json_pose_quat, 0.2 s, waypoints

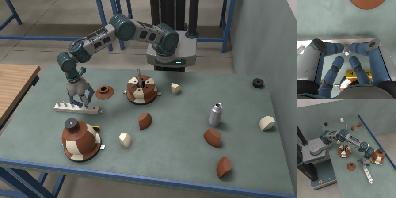R 547 -363 923, 0 0 -100, 73 68 0, 23, tips 0 -21 157, 21 0 157, 0 21 157, -21 0 157. Base. Camera 1253 166 1785, -65 -17 -74, -16 98 -9
{"arm": {"position": [0.547, -0.363, 0.923], "rotation": [0.000, 0.399, 0.917, 0.000], "gripper": 0.023, "thumb": [0.000, -0.021, 0.157], "index": [0.021, 0.000, 0.157], "middle": [0.000, 0.021, 0.157], "ring": [-0.021, 0.000, 0.157]}, "base": [0.000, 0.000, 0.000]}

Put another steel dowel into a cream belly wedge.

{"arm": {"position": [0.548, -0.363, 0.914], "rotation": [0.002, 0.399, 0.917, 0.000], "gripper": 0.015, "thumb": [0.000, -0.017, 0.157], "index": [0.016, 0.000, 0.157], "middle": [0.000, 0.017, 0.157], "ring": [-0.018, 0.000, 0.157]}}
